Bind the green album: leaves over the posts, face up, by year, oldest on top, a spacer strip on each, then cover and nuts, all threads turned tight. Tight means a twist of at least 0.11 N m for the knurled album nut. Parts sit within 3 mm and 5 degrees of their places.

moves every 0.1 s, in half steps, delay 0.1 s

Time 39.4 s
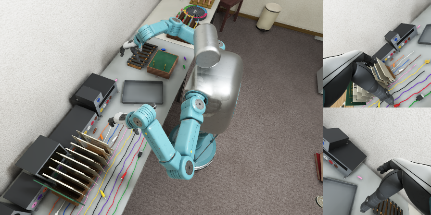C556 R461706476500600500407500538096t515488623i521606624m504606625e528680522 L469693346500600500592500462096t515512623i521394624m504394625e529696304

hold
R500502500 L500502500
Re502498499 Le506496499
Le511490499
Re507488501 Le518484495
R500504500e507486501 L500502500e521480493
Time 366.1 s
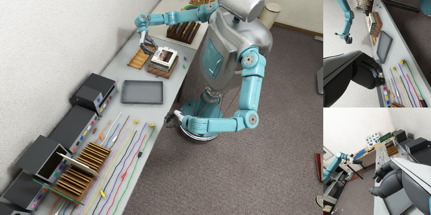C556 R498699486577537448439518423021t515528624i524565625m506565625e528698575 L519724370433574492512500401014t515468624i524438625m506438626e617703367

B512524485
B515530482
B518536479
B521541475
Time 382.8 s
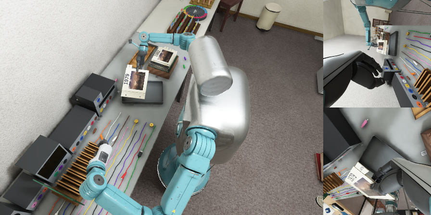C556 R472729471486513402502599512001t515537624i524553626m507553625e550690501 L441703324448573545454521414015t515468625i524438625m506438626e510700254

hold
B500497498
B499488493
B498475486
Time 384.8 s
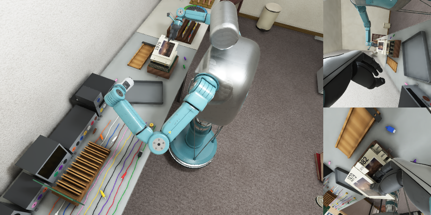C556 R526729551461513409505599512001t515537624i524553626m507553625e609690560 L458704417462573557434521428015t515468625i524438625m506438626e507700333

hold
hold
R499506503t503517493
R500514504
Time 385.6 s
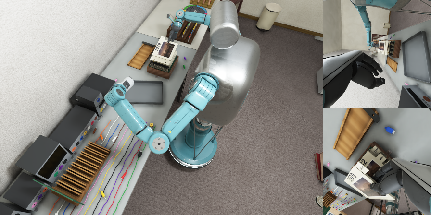C556 R526733553460512409505599510001t516537624i524553626m507553625e608692560 L458703417462573557434521428015t515468625i524438625m506438626e507700333

hold
hold
hold
hold
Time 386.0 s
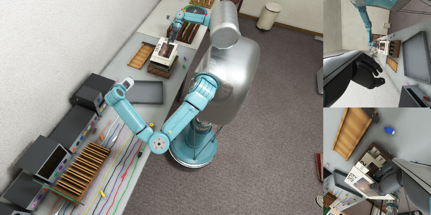C556 R525735553460511409505599510001t516537624i524553626m507553625e607693559 L458703417462573557434521428015t515468625i524438625m506438626e507700333

R500504500
R501506502501502502500
R501508502
R500508500501500502500
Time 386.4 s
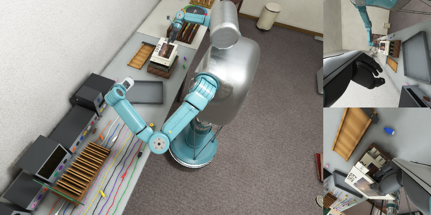C556 R526736553459511409505599510001t516537624i524553626m507553625e608693559 L458703417462573557434521428015t515468625i524438625m506438626e507700333

R499510498
R500512500
R501512502499498498500
R500512500499496498500
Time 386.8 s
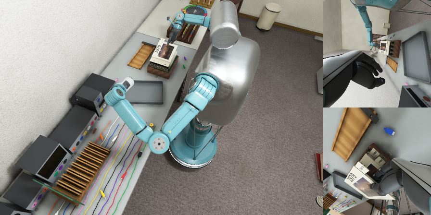C556 R525738553460512409504599511001t516537624i524553626m507553625e607694559 L458703417462573557434521428015t515468625i524438625m506438626e507700333

R500510500501502502500
R502508499501508502500
R502506499500504500500
R500504500500496500500
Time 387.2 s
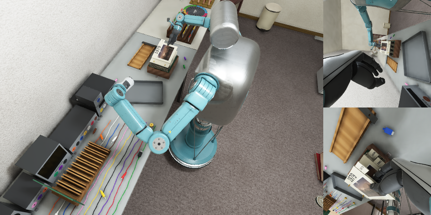C556 R526740553458512410505599511001t516537624i524553626m507553625e608695559 L458703417462573557434521428015t515468625i524438625m506438626e507700333

R498506501
hold
R500502500
R500502500498502501500
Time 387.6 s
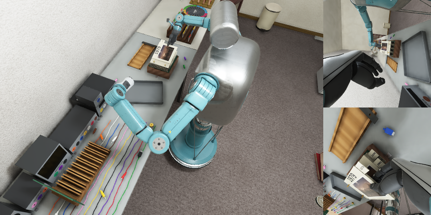C556 R526741553460512409504599511001t516537624i524553626m507553625e607695558 L458703417462573557434521428015t515468625i524438625m506438626e507700333

hold
hold
R500500500507500496500
R500500500515500494500
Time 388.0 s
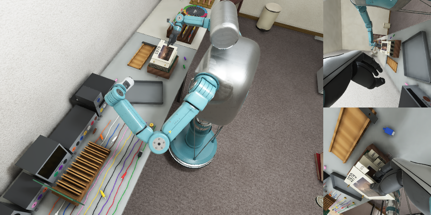C556 R526741553459512409504599511001t516537624i524553626m507553625e607696558 L458703417462573557434521428015t515468625i524438625m506438626e507700333

R499502498522500490500i497492497
R501504497527500487500
R499506498529500487500
R498506496529500487500
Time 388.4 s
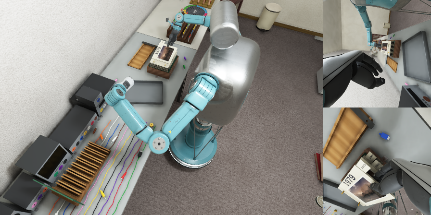C556 R526743553461530413512595528000t516538623i523554626m507554625e608693560 L458703418462573557434521428015t515468625i524438625m506438626e507700333

R500506496531500486500
R499506494529498487500t502514495i498490496m499493496
R499506494524498489500
R497504495519500492500t502510497i499492497m499494497
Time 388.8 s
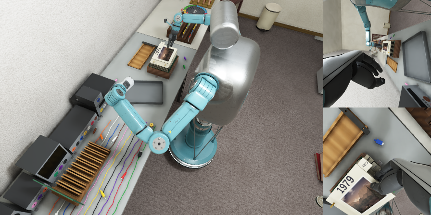C556 R526745554465552422521586547000t516539623i524554626m507555626e608690560 L458703418462573557434521428015t515468625i524438625m506438626e507700333

Rt501503499i499497499m500498499
R500502496504500498500t500499500i499500500m501500500
Ri499501500m500501500
Rt500498500i499501500m500501500
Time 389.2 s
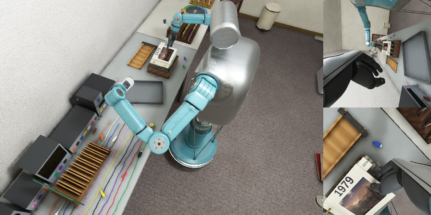C556 R526745553466558426523582553003t516538623i524557627m507556626e608689561 L458703418462573557434521428015t515468625i524438625m506438626e507700333

R499500498t500498500i500501499m500502499
Rt500496500i500503499m500503499
Rt500496500i500503499m500503499
Rt500498500m500502500
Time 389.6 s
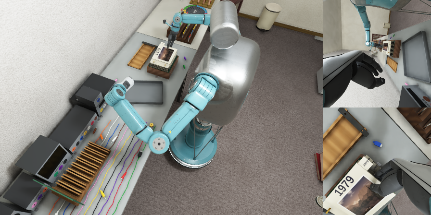C556 R525745553467558425523582553008t516535623i523559626m507559625e608690561 L458703417462573557434521428015t515468625i524438625m506438626e507700333

Rt500501500
Rt500502500
R503500505t500502500i500499500
R506500511
R508500519
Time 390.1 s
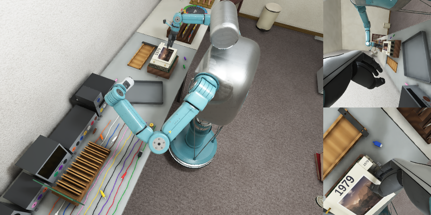C556 R526745553467558425523582553010t516535623i523561626m507561626e608689561 L458703417462573557434521428015t515468625i524438625m506438626e507700333

R511500524
R512498526
R512498526
R512500526t500499500i500503500m500501500
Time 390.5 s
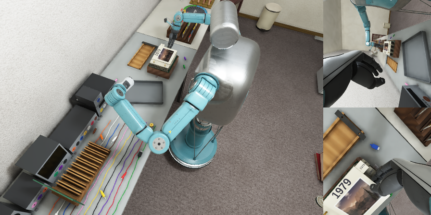C556 R528745558467558425523582553009t516536623i523560626m507561626e609689561 L458703417462573557434521428015t515468625i524438625m506438626e507700333

R512500526t500498501i500502500
R511496524
R508492519t499498501m499500500
R505490509i500499500
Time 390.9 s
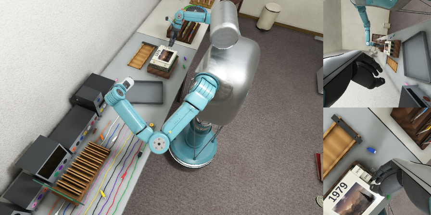C556 R530745563467557425523582553012t516534624i523562626m507562626e609688561 L458703417462573557434521428015t515468625i524438625m506438626e507700333

R501488502
hold
hold
R500500500
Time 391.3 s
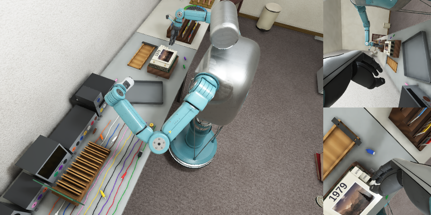C556 R531743564466558425523582553013t515533624i523561626m506561626e610687561 L458703417462573557434521428015t515468625i524438625m506438626e507700333

hold
R500498500t500497500i501502500m500502500
R500492500500498500500t500492500i501507500m500507500
R501484502501496502500
R505480504504490503500
R507480508507484505500
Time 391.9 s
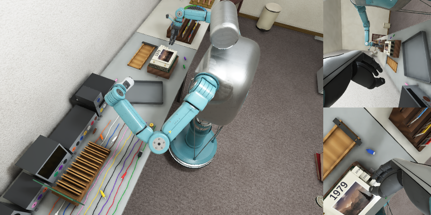C556 R531741565467558425522582553024t515527624i524566626m506566626e610687561 L458703417462573557434521428015t515468625i524438625m506438626e507700333

R509488513509478509500e511486503
R512496514511472512500
R515502515512468514500
R515506515514466513500
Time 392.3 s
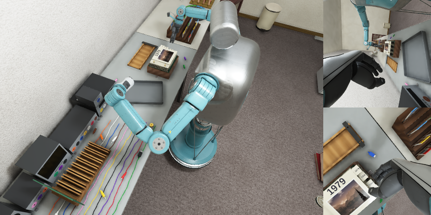C556 R533739567476561425508579561027t515525624i524568626m506568626e612685562 L458704417462573557434521428015t515468625i524438625m506438626e507700333

R515510515514464513500
R515510515514464513500
R518508516514466513500
R517508514515466515500
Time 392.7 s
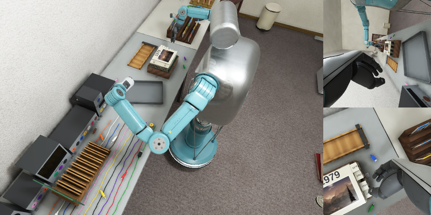C556 R537740570489567426484572568027t515525624i524568626m506568626e615684562 L458703417462573557434521428015t515468625i524438625m506438626e507700333

R517508514515466515500
R515508515514466513500
R515508515514466513500
R517510514514464513500
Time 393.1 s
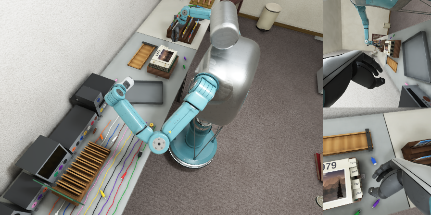C556 R541742573500574433460562568027t515525624i524568626m506568626e618684562 L458703417462573557434521428015t515468625i524438625m506438626e507700333

R517508514514464513500
R517508514514466513500
R516508512514466513500
R516508512514466513500
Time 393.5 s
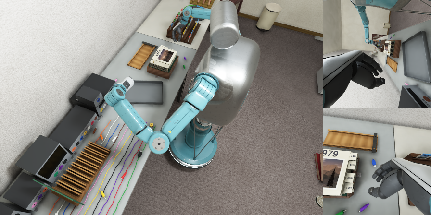C556 R544744577509581442437550560027t515525624i524568626m506568626e622683561 L458703417462573557434521428015t515468625i524438625m506438626e507700333

R517508514515466515500
R518508513513466516500
R518508513514464513500
R518510513514464513500
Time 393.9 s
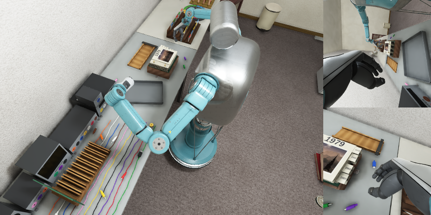C556 R548746580513588454419537546027t515525624i524568626m506568626e626682561 L458703417462573557434521428015t515468625i524438625m506438626e507700333

R517510514514466513500
R518508513514466513500
R518508513514464513500
R518510513514464513500
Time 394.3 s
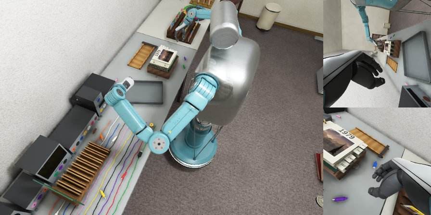C556 R552749583515593467407524526027t515525624i524568626m506568626e628681560 L458703417462573557434521428015t515468625i524438625m506438626e507700333

R518510513514466513500
R518508513514466513500
R520508512514466513500
R520510512515464515500
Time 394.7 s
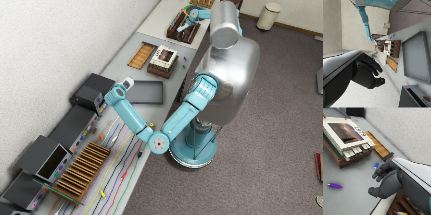C556 R556751586513597480401513503027t515525624i524568626m506568626e631681560 L458703417462573557434521428015t515468625i524438625m506438626e507700333

R519510515515464515500
R519510515514466513500
R517508511511468512500
R515506510510474510500
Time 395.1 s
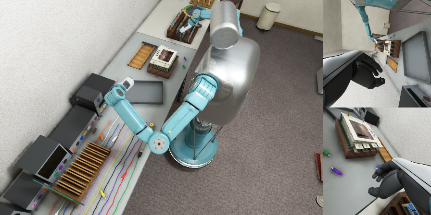C556 R560753590506600493402504479027t515525624i524568626m506568626e632681559 L458703417462573557434521428015t515468625i524438625m506438626e507700333

R511506508508480507500
R507504505506488503500
R503502501503494501500
hold
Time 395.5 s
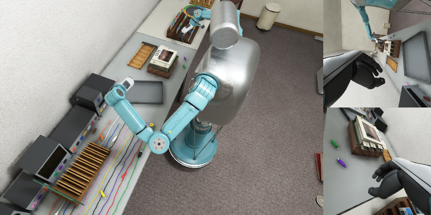C556 R562754592500600500407500464027t515525624i524568626m506568626e633682559 L458703417462573557434521428015t515468625i524438625m506438626e507700333

R500500500
hold
hold
B499496506
B497489516
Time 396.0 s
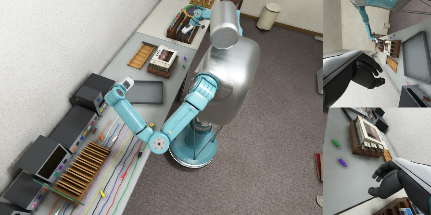C556 R562754592501600500407501463027t515525624i524568626m506568626e632682559 L458704417462573557434521428015t515468625i524438625m506438626e507700333

B494480527
B492472538
B490464548
B489458556
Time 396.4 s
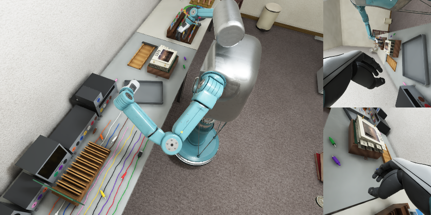C556 R553754595501600500411501455027t515525624i524568626m506568626e628682568 L467703412457573553441521422015t515468625i524438625m506438626e520700332

B488453563
B488449569
B487445573
B487443576
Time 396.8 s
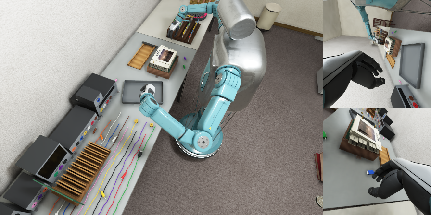C556 R535754601501600500422501438027t515525624i524568626m506568626e614682588 L487703403447573543458521412015t515468625i524438625m506438626e553700336

B487443576
B487444575
B488446573
B488450569
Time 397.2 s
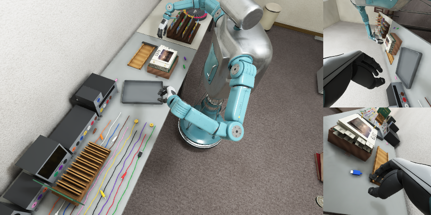C556 R512754602501600500439501421027t515525624i524568626m506568626e592682608 L512703399438573529480521404015t515468625i524438625m506438626e592700349

B489454562
B490459555
B491465547
B492473537
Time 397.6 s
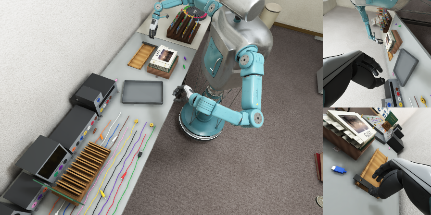C556 R494754599501600500454501411027t515525624i524568626m506568626e570682620 L531703400434573517498521402015t515468625i524438625m506438626e621700366

B494481526
B497489516
hold
hold
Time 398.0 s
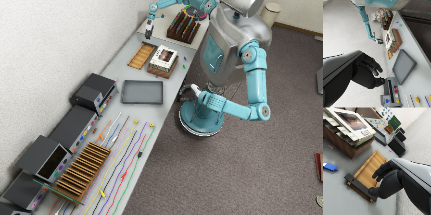C556 R487754597501600500461500408027t515525624i524568626m506568626e560682625 L539703401433573512505521402015t515468625i524438625m506438626e633700376

hold
hold
hold
hold
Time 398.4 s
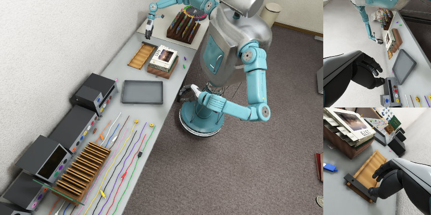C556 R487754597500600500461500408027t515525624i524568626m506568626e560682624 L539703401433573513505521402015t515468625i524438625m506438626e633700376

hold
R502510499
R502524499
R501544497
R502554495
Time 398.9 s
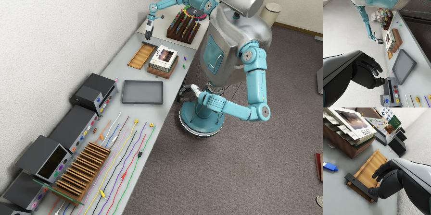C556 R488756597501600500461501408027t515525624i524568626m506568626e560683624 L539703401433573513505521402015t515468625i524438625m506438626e633700376

R503556496
R502548499
R501538497
R501528497
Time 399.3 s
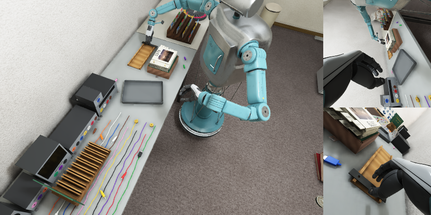C556 R488768596501600500461500408027t515525624i524568626m506568626e558689621 L539703401433573513505521402015t515468625i524438625m506438626e633700376

R500520500
R500512500
R501506502
hold
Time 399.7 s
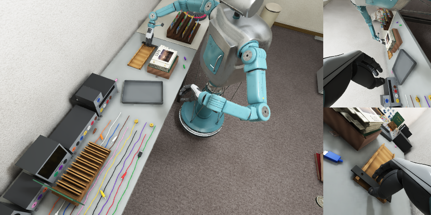C556 R488772596500600500461500408027t515525624i524568626m506568626e557693620 L539703401433573513505521402015t515468625i524438625m506438626e633700376

hold
Rt500503500i500496500m500496500
Rt500506500i500494500m500494500
Ri500493500
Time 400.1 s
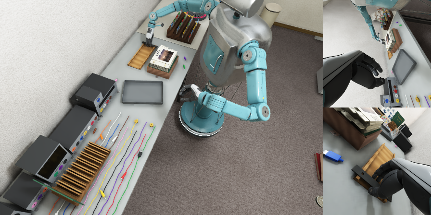C556 R488772596500600500461500408025t515526624i524566626m506567626e557693620 L539703401433573513505521402015t515468625i524438625m506438626e633700376

Rt500505500i499493500m500494500
Rt500501499i499498499m500498499
Rt501506498i499497498m500497498
Rt501511497i499496498m500497498
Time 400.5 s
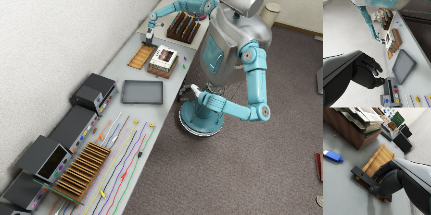C556 R488772596500600500461500408019t515528625i524562626m506562626e557693620 L539703401433573513505521402015t515468625i524438625m506438626e633700376

Rt502512497m500496498
Ri499495499
hold
Rt501510497i499494498
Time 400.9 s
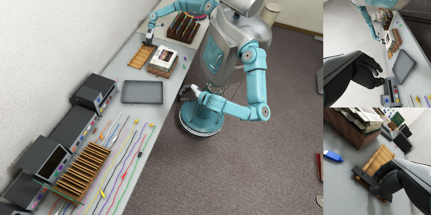C556 R488772596500600500461500408017t515530624i524562626m506562625e557693620 L539703401433573513505521402015t515468625i524438625m506438626e633700376

hold
hold
R500488496
R501474490
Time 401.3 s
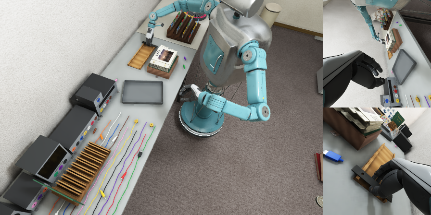C556 R488772596501600500461500408017t515530624i524562625m506562625e557693620 L539703401433573513505521402015t515468625i524438625m506438626e633700376

R506452481
R509436470498500501500
R510420460
R512412450
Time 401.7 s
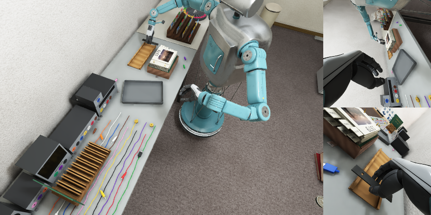C556 R489761591500600500461500408017t515530624i524562625m506562625e560686623 L539703401433573513505521402015t515468625i524438625m506438626e633700376

R514420438
R519434426
R521454413
R522470406
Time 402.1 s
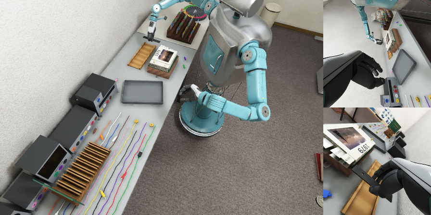C556 R493745577500600500461500408017t515530624i524562625m506562625e562677627 L539703401433573513505521402015t515468625i524438625m506438626e633700376

R524482398t500510498
R526488393
R527490390e470530478
R526490393
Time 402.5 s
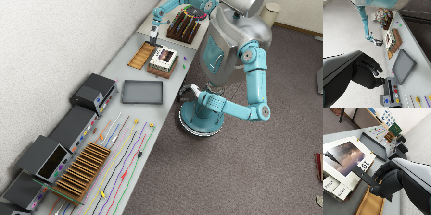C556 R498742555500600500461500408017t515529624i524562625m506562625e559680625 L539703401433573513505521402015t515468625i524438625m506438626e633700376

R526490393
R526492393498500501500
R526494393
R526498397
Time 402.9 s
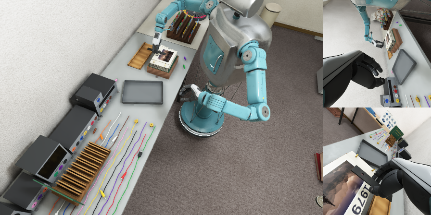C556 R503740532499600500461500408017t514530624i524562625m506562625e551689617 L539703401433573513505521402015t515468625i524438625m506438626e633700376

R520504412
R517510431500498500500
R512512455
R506512474
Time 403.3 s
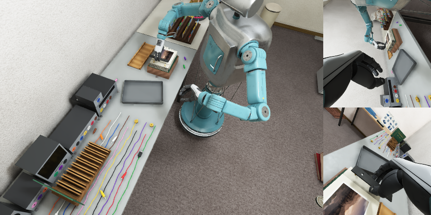C556 R508741515499600500462500408017t514530624i524562625m506562625e543698605 L539703401433573513505521402015t515468625i524438625m506438626e633700376

R503508489
hold
hold
hold
R501506502500502500500
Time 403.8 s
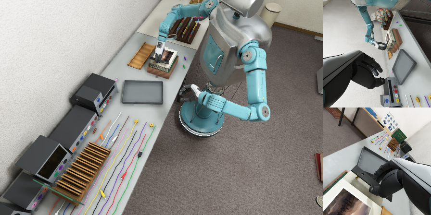C556 R508742513499600500462499408017t514530624i524562625m506562625e542700603 L539703401433573513505521402015t515468625i524438625m506438626e633700376

R503512501502502499500
R504514500504502498500
R504514498
R502512499502502499500
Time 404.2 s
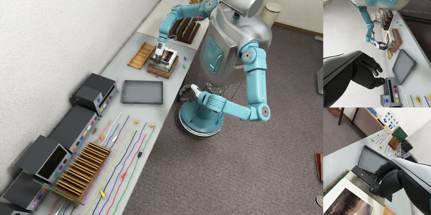C556 R509744513500600501460501408017t514530624i524562625m506562625e542701602 L539703401433573513505521402015t515468625i524438625m506438626e633700376

R500510500
R500512500t501511497i500495499
R500514500
R499512503500498500500
